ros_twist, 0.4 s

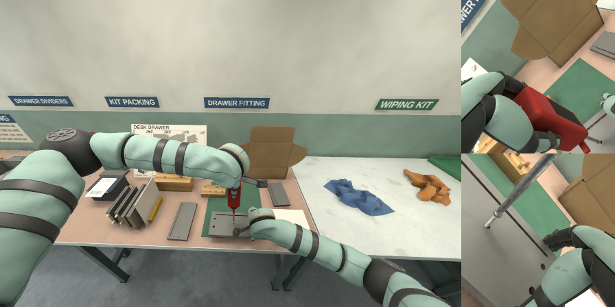R 460 -69 37, 0 -2 -100, 100 1 0, 81, tips 14 -17 101, 18 92 102, 4 91 105. L 458 3 247, -3 -1 -100, -100 0 3, 35, tips 12 -15 105, 17 -62 105, 3 -63 105. Base. Camera 126 3 631, 81 3 -59, 3 -100 0

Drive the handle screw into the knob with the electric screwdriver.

right_twist: {linear: {x: 0.000, y: 0.000, z: 0.000}, angular: {x: 0.00, y: 0.00, z: 0.00}}
right_gripper: {position: 0.081}
right_thumb: {thumb_x: -0.004, thumb_y: 0.000, thumb_z: 0.000}
right_index: {index_x: 0.000, index_y: 0.000, index_z: 0.000}
right_middle: {middle_x: 0.000, middle_y: 0.000, middle_z: 0.000}
left_twist: {linear: {x: -0.001, y: -0.004, z: 0.002}, angular: {x: 0.00, y: 0.00, z: 0.00}}
left_gripper: {position: 0.020}
left_thumb: {thumb_x: 0.000, thumb_y: 0.000, thumb_z: 0.000}
left_index: {index_x: 0.000, index_y: 0.000, index_z: 0.000}
left_middle: {middle_x: 0.000, middle_y: 0.000, middle_z: 0.000}
cmd_vel: {linear: {x: 0.000, y: 0.000}, angular: {z: 0.000}}
